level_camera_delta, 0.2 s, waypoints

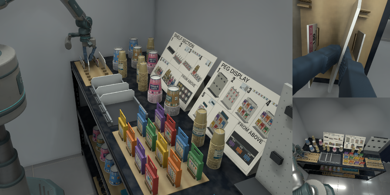R -362 706 1648, 0 100 0, -97 0 -26, 3. Base. Camera 746, 1 51 86, 100 -2 0

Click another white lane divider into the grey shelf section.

R500481500500500500497 B500500500
